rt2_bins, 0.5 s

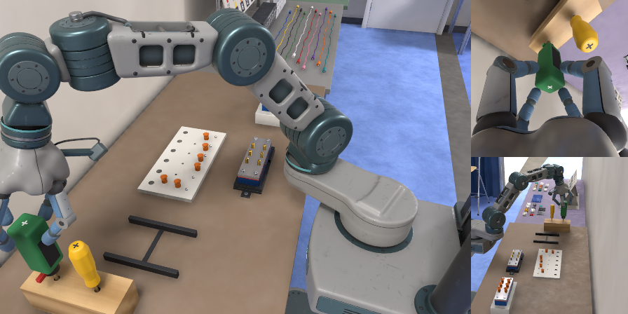R 600 323 218, 21 25 -95, -8 97 23, 58, tips 0 -38 157, 38 0 158, 0 38 158, -38 0 157. Base. Camera 164 562 654, 26 -73 -63, -94 -33 -1

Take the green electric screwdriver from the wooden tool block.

0 128 128 113 128 128 128 163 128 128 128 128 128 128 128 128 128 128 128 128 128 128 128
